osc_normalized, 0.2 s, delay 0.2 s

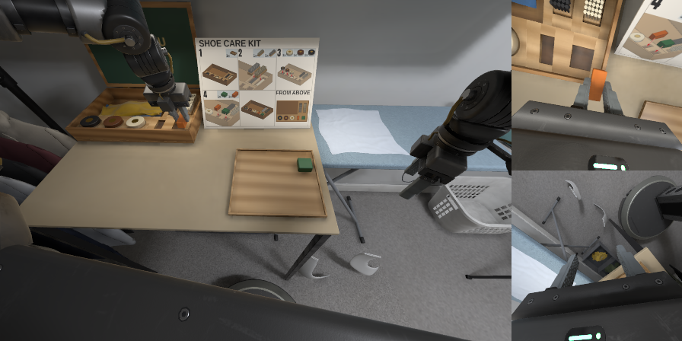R 430 -300 1022, 0 0 -100, -91 41 0, 70. L 585 343 1009, 25 3 -97, 14 -99 1, 23. Base. Head 10 52. Camera 124 13 1379, 61 11 -79, 18 -98 0

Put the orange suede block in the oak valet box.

[0.000, 0.000, 0.000, 0.000, 0.000, 0.000, -0.28, 0.050, 0.275, -0.031, 0.000, 0.000, 0.000, 0.74, 0.000, 0.000, 0.000, 0.000, 0.000]
